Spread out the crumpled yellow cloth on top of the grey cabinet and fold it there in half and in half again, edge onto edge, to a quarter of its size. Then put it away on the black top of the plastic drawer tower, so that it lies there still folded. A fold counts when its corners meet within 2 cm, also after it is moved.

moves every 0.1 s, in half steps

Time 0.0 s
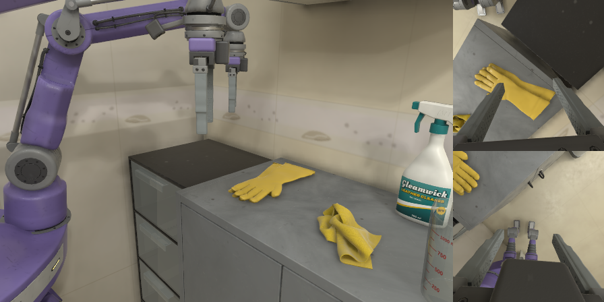C518 R493534394500600500493500400080e396489366 L507544491500600500506500600080e410492458

R500500500500500500460 L500500500500500500460
R513506500501496498460 L503510497498494499460
R532514500502492494460 L507528490496484499460
R558524502504486489460 L515550480492472498460
R581532503507480485465 L524568470489458496470
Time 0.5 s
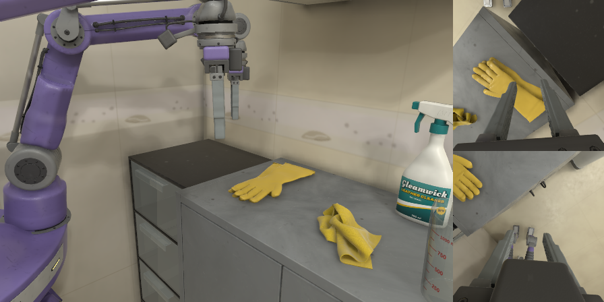C518 R502538394506600502501502400040e399490367 L509552488502600496491504599031e410492457

R590538501507478483500 L532572464484452497500
R588540501505478483500 L538562460479450500500
R579536502505480485500 L543546457476450503500
R568534503504482487500 L547532456473450504500
R560534502506484489500 L552522456472452504500
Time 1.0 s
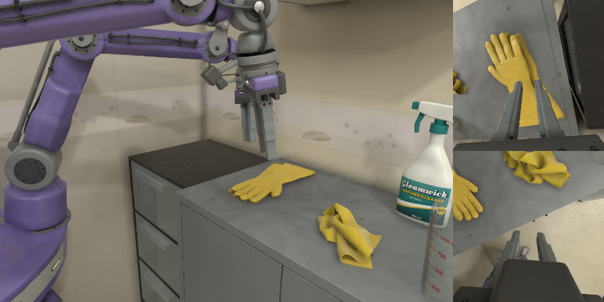C518 R522547395517598509519506402027e410495368 L519565478506598480450521584019e417495459

R556534501506486489500 L552518456471452506500
R556532501504486489500 L552518456471452506500
R556532501504486489500 L552518454469452505500
R558534502504486489500 L552518454469452505500
R559534500504486489500 L554518456471452506500
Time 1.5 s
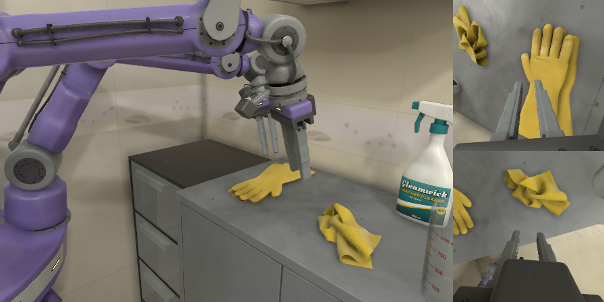C518 R539557395526595516534507406027e419500369 L535570464517588456416536541019e425501462

R556532501506486489500 L554518454472452504500
R556532501506484489500 L552518454471452506500
R558536502504484489500 L552520454470454507500
R563540501504484489500 L552522454468456509500
R565544502504484489500 L553526452467458513500
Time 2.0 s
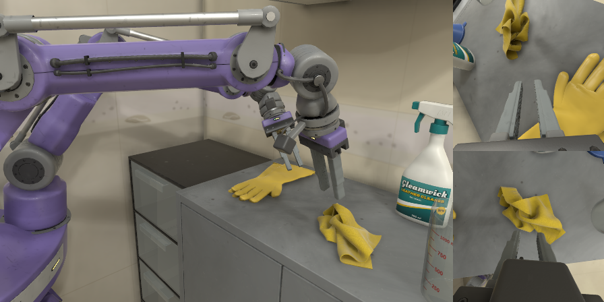C518 R555567395532592524549506413027e431509369 L550576451533576444406534492019e430504461

R566548502506484487500 L553530452465460518500
R567550500506484487500 L551532451464462520500
R565550500504484487500 L549532452465466518500
R558544502504484489500 L543528457469470518500
R547536502503488490500 L536522465474474515500
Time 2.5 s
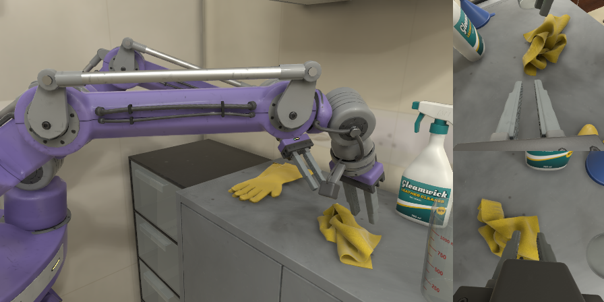C518 R572580396537587533562504421027e444524368 L563584439540563434411509455019e440512461

R535528501502492492500 L527516473480480510500
R525520500502494494500 L518512483485486508500
R515510500501496496500 L509508490
R506504502 L504502495497498501500
hold
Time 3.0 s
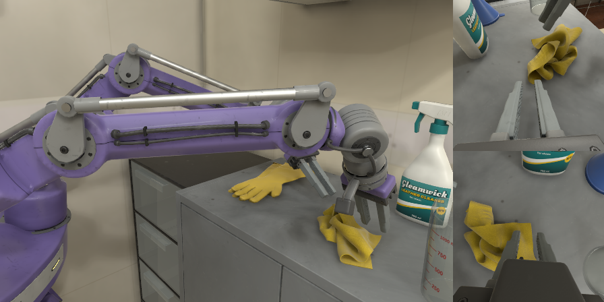C518 R577584396539585536565502424027e449532367 L566586435543559431415500447019e443516461

hold
R500502500 L502502501498500499497
R506514506 L507512492495500496500
R511526512 L514520483492500493500
R512534514 L519524474492500493500
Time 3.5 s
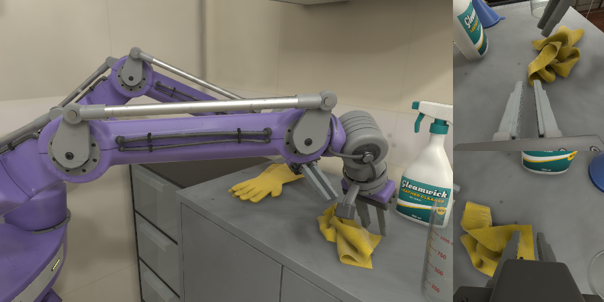C518 R578587397539585536565502424027e450534368 L568589433545554429415500447016e445517461

R513536512 L520520469493500496500
R508528507 L518514470494500498500
R504520501 L515508478
R500510500 L508502488
hold
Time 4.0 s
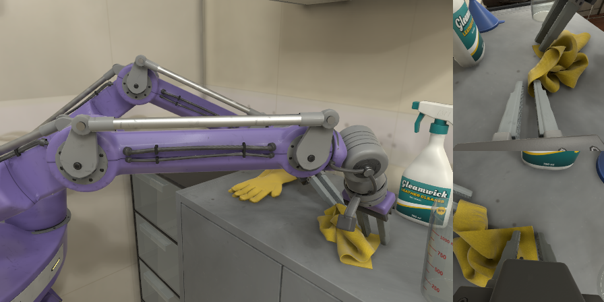C518 R580593399539585536565502424027e452538369 L572592427545552427415500447016e448522459

hold
hold
L500500500500500500484
hold
hold
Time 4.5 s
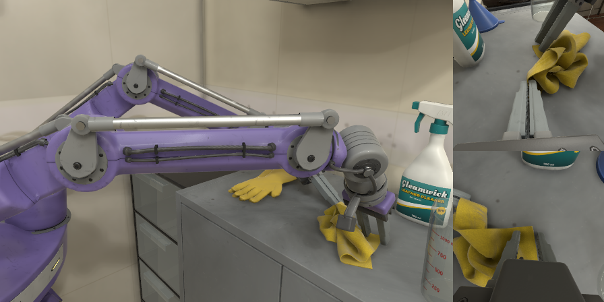C518 R580593399539585536565502424027e452538369 L572592427546552427415500447002e448522459

hold
hold
hold
R502504501499500502490
R502506501499500502490
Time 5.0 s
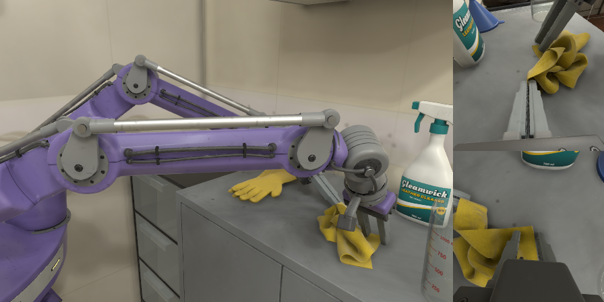C518 R580593399539585536565503424027e452538369 L572592427546552427415500447002e448522459

R502506501500500500490
hold
R504508499500500500491
R504508501500500500491
R504508501498500499491
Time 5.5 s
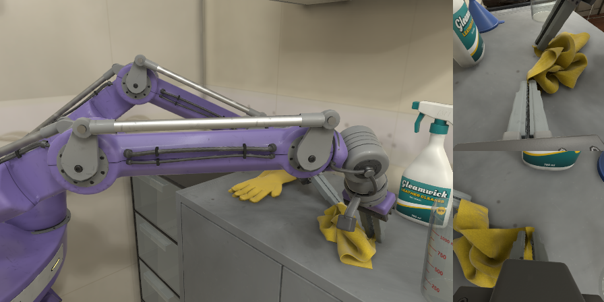C518 R580593399539584537565503424008e452539369 L571591427546551427415500447002e448522459

R503508499498500499495
hold
R504510499
hold
hold
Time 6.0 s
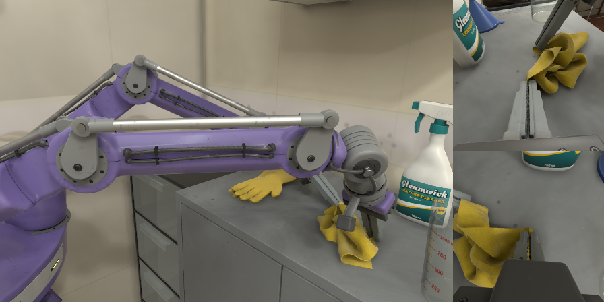C518 R580593399539584537565503424003e452538369 L571591427546551427415500447002e448522459

hold
hold
hold
hold
hold
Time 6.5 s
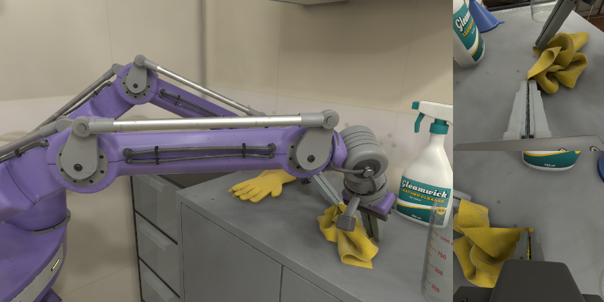C518 R580593399539584537565503424003e452538369 L571591427546551427415500447002e448522459

hold
hold
hold
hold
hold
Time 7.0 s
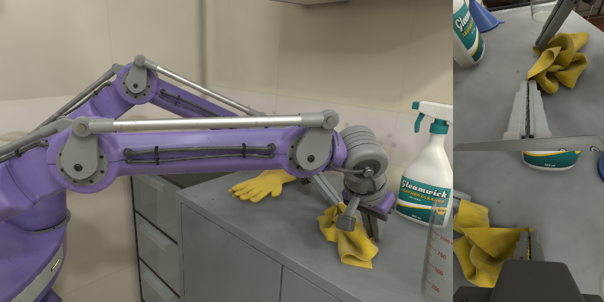C518 R580593399539584537565503424003e452538369 L571591427546551427415500447002e448522459

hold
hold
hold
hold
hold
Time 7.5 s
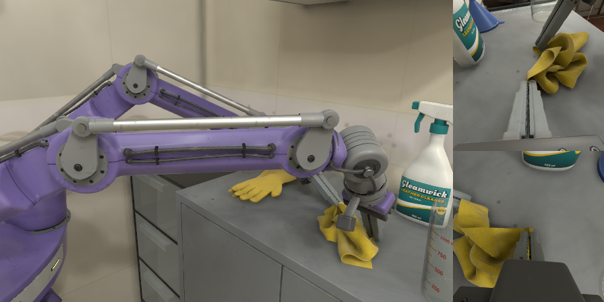C518 R580593399539584537565503424003e452538369 L571591427546551427415500447002e448522459

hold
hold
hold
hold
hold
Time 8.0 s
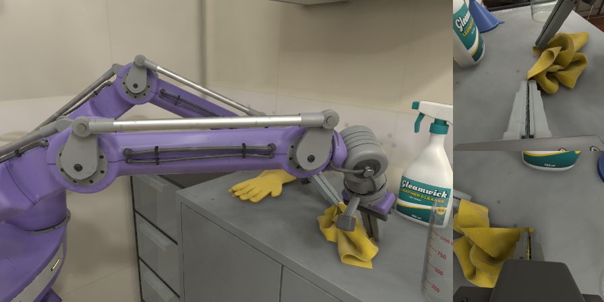C518 R580593399539584537565503424003e452538369 L571591427546551427415500447002e448522459

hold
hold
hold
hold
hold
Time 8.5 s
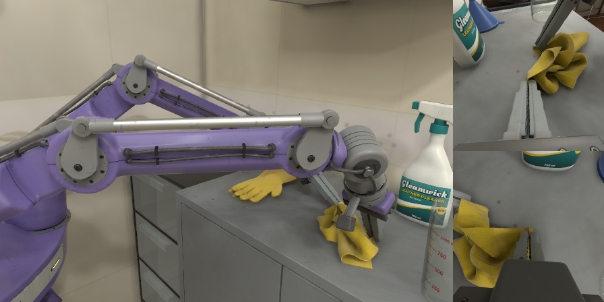C518 R580593399539584537565503424003e452538369 L571591427546551427415500447002e448522459

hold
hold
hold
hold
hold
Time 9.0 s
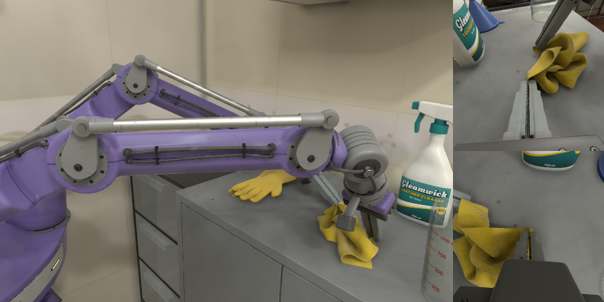C518 R580593399539584537565503424003e452538369 L571591427546551427415500447002e448522459

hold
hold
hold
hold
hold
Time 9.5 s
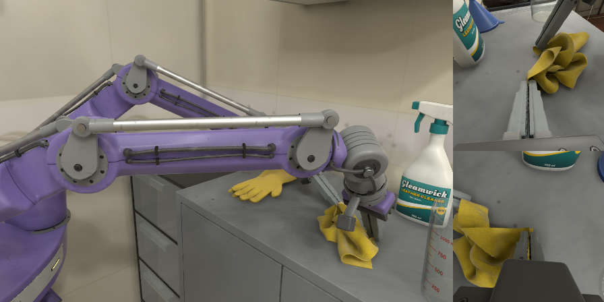C518 R580593399539584537565503424003e452538369 L571591427546551427415500447002e448522459

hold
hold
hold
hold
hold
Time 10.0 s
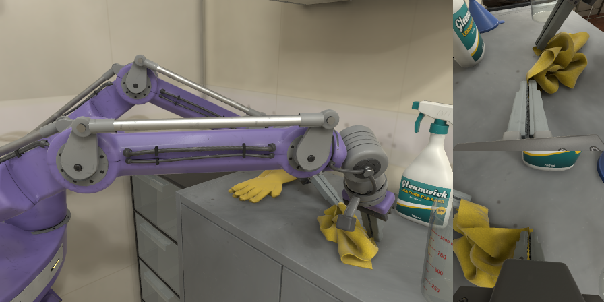C518 R580593399539584537565503424003e452538369 L571591427546551427415500447002e448522459

R496494492 L493488496504500501500
R488478486501500498500 L481472488507498504500
R475454480501500496500 L466452481512498508500
R466436475504498495500 L455438477515496511500
R463426471504498493500 L450430474517496514500
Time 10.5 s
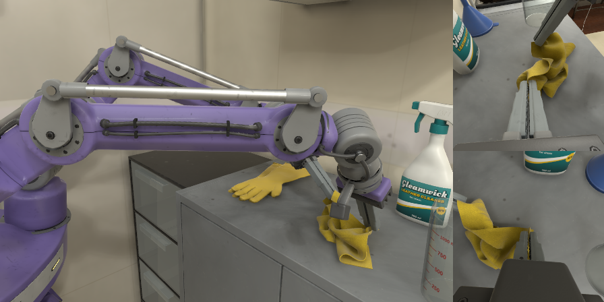C518 R574582394541582538565502424003e446527366 L564580423543561434417499445002e440512456

R462426469504500493500 L448430471517496514500
R462428469504500495500 L446430470519496514500
R462428469504498495500 L444430472519496514500
R460430468506498494500 L444432472519496514500
R460432466506500494500 L444434470519496514500
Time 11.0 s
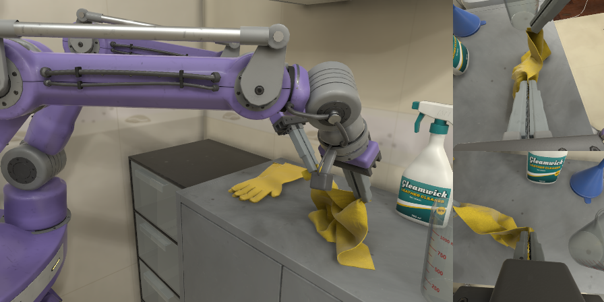C518 R563562386546578542566502425003e432510362 L549561415536577448419498441002e424499451

R458434466504500493500 L441436469519496514500
R458434466504500493500 L439438468520494515500
R456436465506498494500 L435440467520494517500
R456440461507498492500 L433442466520496517500
R456444459507500492500 L431446466522496517500
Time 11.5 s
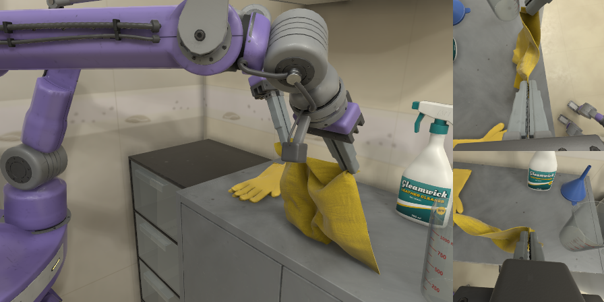C518 R552545376551572546567501425003e418499359 L531544406526590465422498438002e414494447

R456446461507500492500 L429448465524494518500
R456450461504498493500 L429454465522494517500
R458454461504498493500 L431458466520496515500
R464462468506500494500 L440466471519496514500
R470470474504500495500 L449472476517496514500
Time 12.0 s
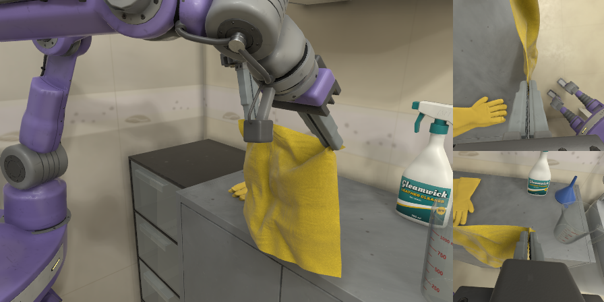C518 R540533366556566550567500426003e406493358 L513533397513598485425500434002e412493443

R479478481503498497500 L464480482512498510500
R487486488503498497500 L476488488506498506500
R494494494 L489494494503498503500
L496498499
hold
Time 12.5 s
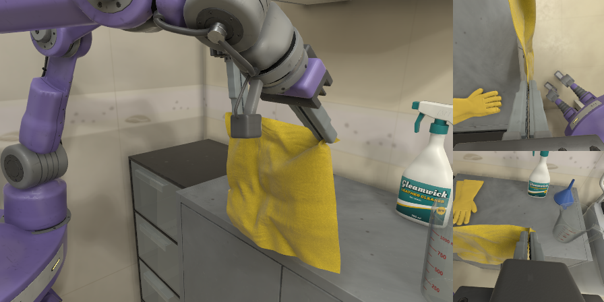C518 R538530364556565551568500426003e403492358 L509530395510599490426500433002e413494441

hold
R500500500
hold
hold
hold
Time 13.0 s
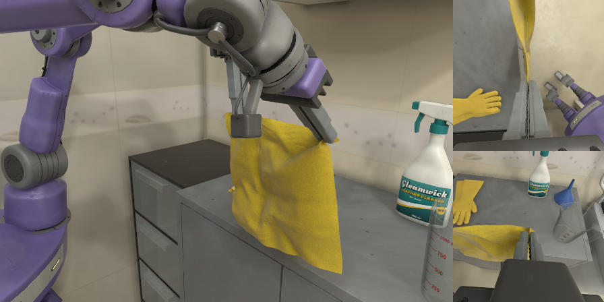C518 R538530364556565551568500426003e403492358 L509530395510599490426500433002e412494441

hold
hold
hold
hold
hold
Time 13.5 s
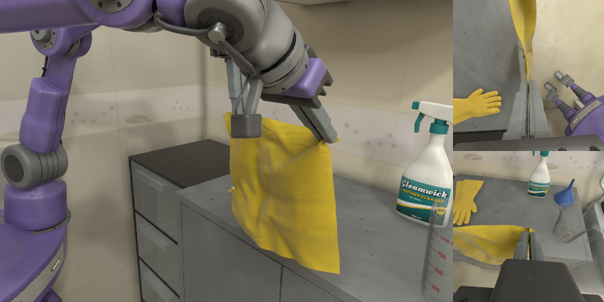C518 R538530364556565551568500426003e403492358 L509530395510599490426500433002e412494441

hold
hold
hold
hold
R501518503 L500520500
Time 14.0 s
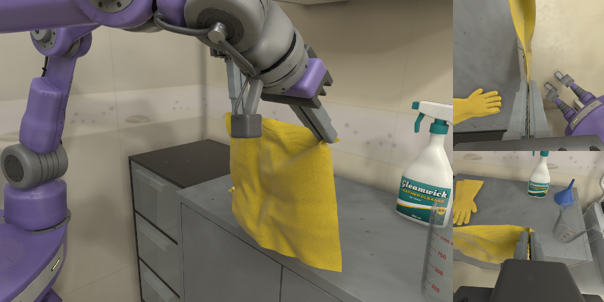C518 R538530364556565551568500426003e403492358 L509531395510599490426500433002e412494441

R501540503 L501540503
R503564505 L502562507
R504580508 L502580507
R506588508 L503590509
R506590508 L505590512
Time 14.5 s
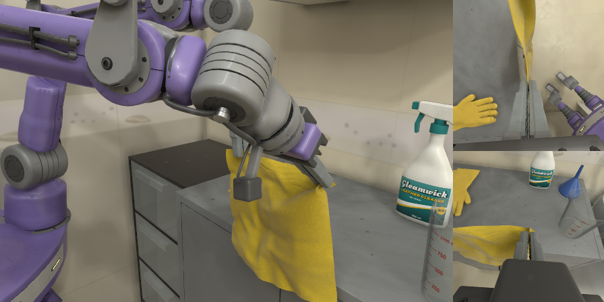C518 R539550365556564552568500426003e404492358 L509551397510599489426500433002e408492444

R512590514 L512588516
R521586521497500501500 L520584523
R534578532497500503500 L533578534
R544570541 L544570541
R550562547497500503500 L551560545
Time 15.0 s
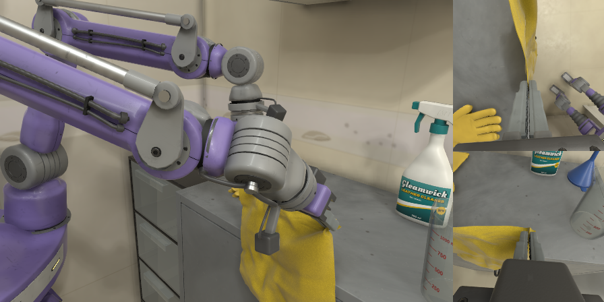C518 R547572374556566551568500426003e414497358 L517572405509599489426500433002e412494444

R554556548 L554554548
R559548552497500503500 L557546554
R560542555 L560540555
R562534557497502503500 L564532558
R564528558 L565526558
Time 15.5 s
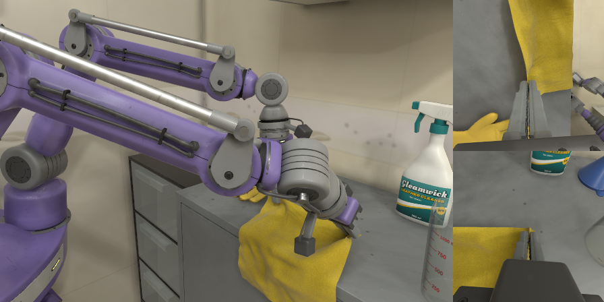C518 R564583388554569549567500426003e430508361 L534583420509599489426500433002e426501444

R565524560497500503500 L565520558
R567522561 L565518560
R565520560497500501500 L564516558
R562518557497500503500 L562516555
R553516550 L554516548
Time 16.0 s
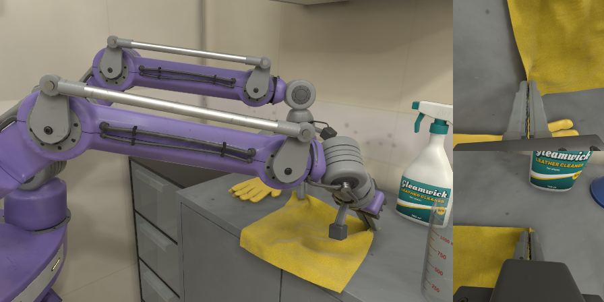C518 R581589404551572547568500426003e445525367 L551588436509599489426500433002e440512448

R544514541497500501500 L546514542
R533510527 L533510529
R523506520 L521506521
R512504510 L510504509
hold
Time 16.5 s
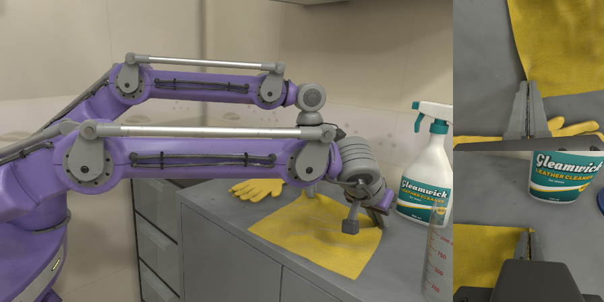C518 R588591410551572546568500426003e452540371 L557590442509599489426500433002e447520450

L500500500
hold
hold
hold
R497500501 L505500506
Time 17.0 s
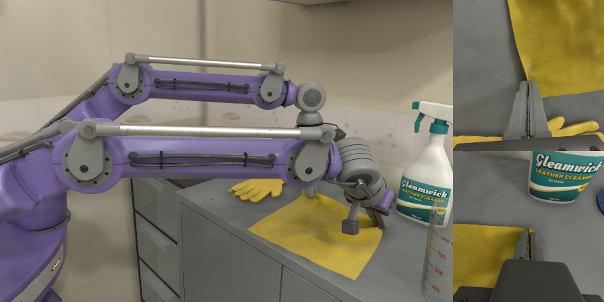C518 R588591410551572547568500426003e452539371 L557590442510599490426500433002e448521450

R496500505 L508500513
R498502508 L508500515
R498502506 L506502514
hold
hold
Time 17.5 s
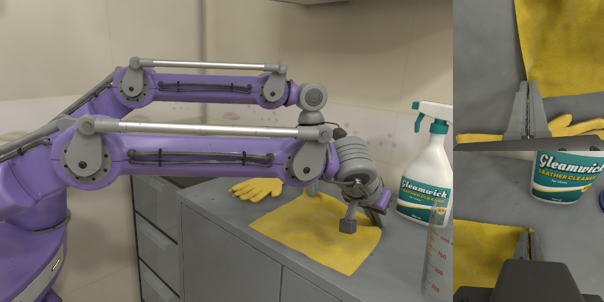C518 R587591411551572546568499426003e452538371 L559590445510599489426500433002e449523451

hold
hold
R500500500499500502511 L500500500500500500512
hold
hold
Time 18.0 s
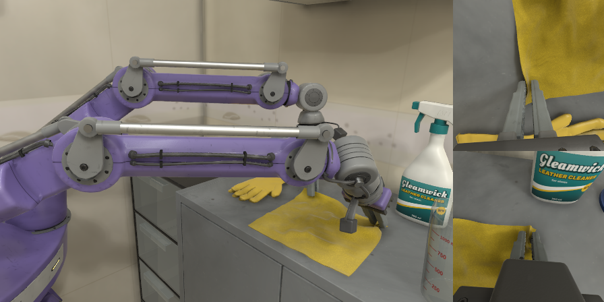C518 R587591411551573546568500426014e452539371 L559590445510599490426500433014e449523451

hold
hold
hold
hold
hold
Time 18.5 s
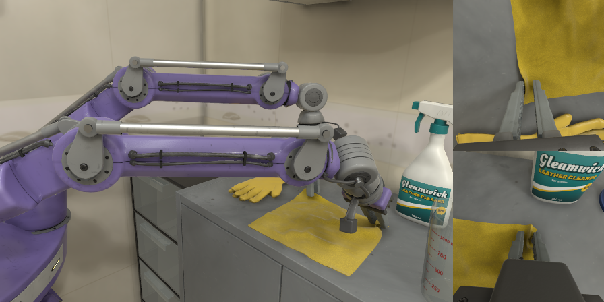C518 R587591411551573546568500426014e452539371 L559590445510599490426500433014e449523451

R507502492 L508502507509500492500
R513498485 L517500514515500486500
R513476479501502498500 L519476514516500484500
R505456477501504498500 L511450512513500485500
R488450473502518507500 L487446494
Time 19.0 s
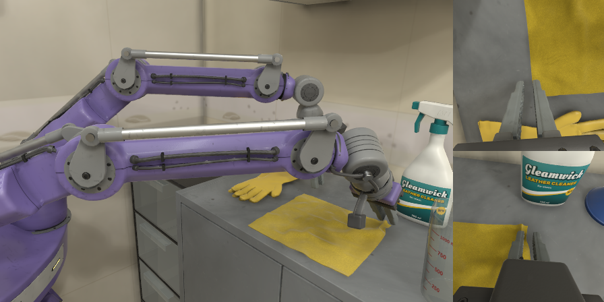C518 R589585406552573545565500424014e453542370 L562584448521598501427516434014e446518450

R470458468503536518500 L464456474501500498500
R461472465501546523500 L451474463497500501500
R459484464500548527500 L446490460497498503500
R461490465501550530500 L444498457496498505500
R462494461502552528500 L444498457496498505500
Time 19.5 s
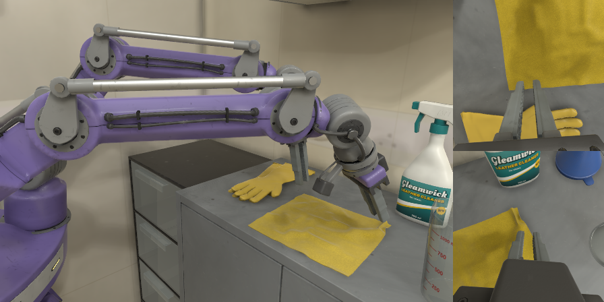C518 R579579397549584524526513404014e446526370 L548579437519598499427513433014e434507447

R462496461502550528500 L444500457496498505500
R460498462502550528500 L445502455496500505500
R460504462502550528500 L449506457496500505500
R460510462502550528500 L449510455496498505500
R458514460502552528500 L450514453497498503500
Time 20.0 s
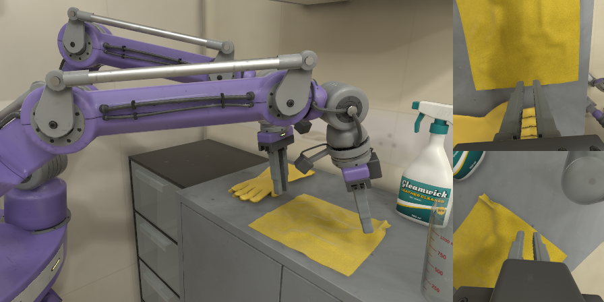C518 R568580386533594506476515404014e444524371 L534581425515599496428508431014e424500445

R458516460502552528500 L452516451497500503500
R458518460502548528500 L454516454496500505500
R461518463500546525500 L455516456496498505500
R468516469500540521500 L462514461497498503500
R472512475500532519500 L468510469497500503500
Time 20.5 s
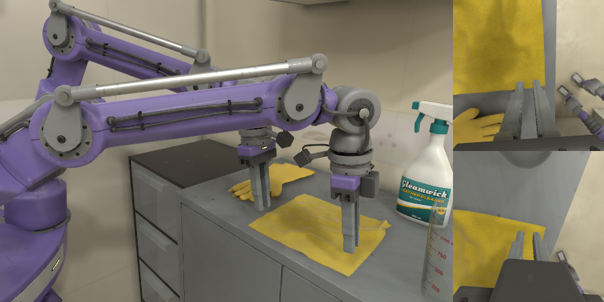C518 R557585376511599498436506423014e447529369 L522585413513599493428504430014e418496444

R479508481502524515500 L478508478
R487506488501516509500 L486506485
R494504494501508504500 L492502491
hold
hold
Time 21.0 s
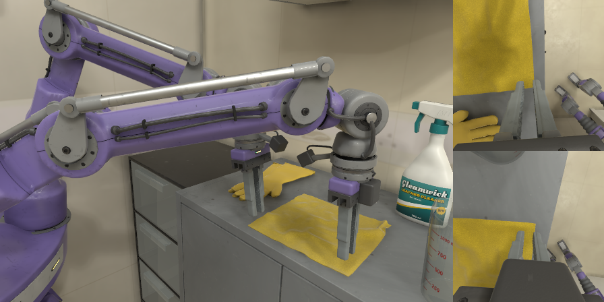C518 R555586374505600498428502430014e449532368 L519586411512599492428503431014e416495444

hold
R500510500500500500517 L500512500500500500517
R498522499 L500524500
R499530497501502503500 L500530500
R499532497 L500532500
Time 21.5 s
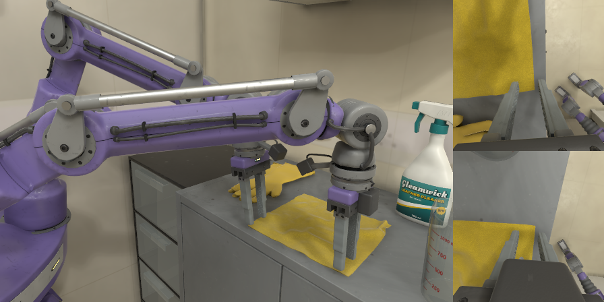C518 R555590374504600498428502431031e449531368 L519590411512599492428503431031e417496443

R498528499 L501526498
R499520502 L500518500
R500510500 L498510499
L500504500
hold
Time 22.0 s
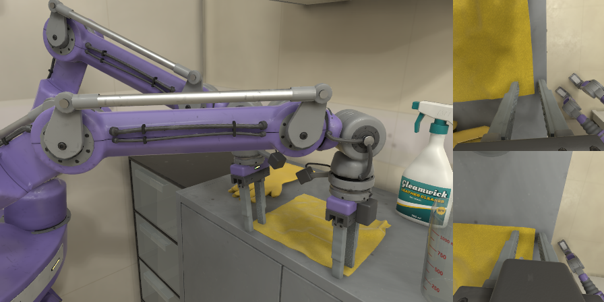C518 R554594374504600498428502431031e448531368 L519594410512599492428503431031e419497443

hold
R500502500500500500469 L500502500497500501469
hold
L500502500500500500500
L501504498
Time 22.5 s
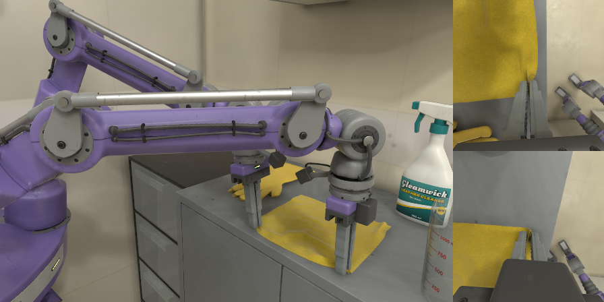C518 R554594374504600499428502431007e448530368 L519594411512599492428503431003e418497443

R503504499
R503506499
L503506499
hold
R503508499 L503508499
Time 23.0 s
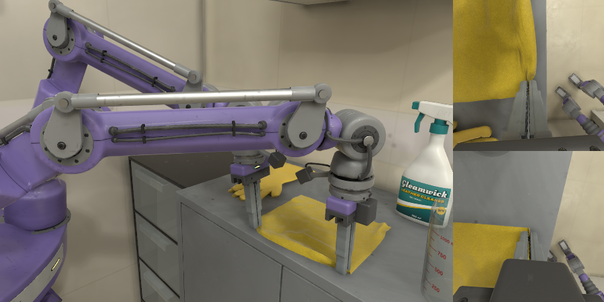C518 R554594374504600499428502431003e448531368 L519594410512599492428503431002e419497443

hold
hold
hold
R505490504500500500500 L505490504
R510472509501500496500 L510470509
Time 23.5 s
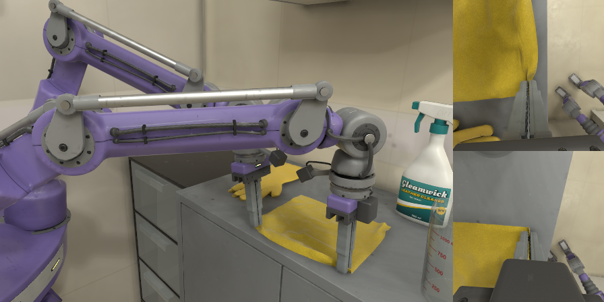C518 R555593374504600499428502431003e449531368 L519593411512599492428503431002e418497443

R519448519500500487500 L519448519498500499500
R526434529500500481500 L526434529496500499500
R537436541502498475500 L537436543496502501500
R547448550501498471500 L545448550496502501500
R556462555501500469500 L553464557494500498500
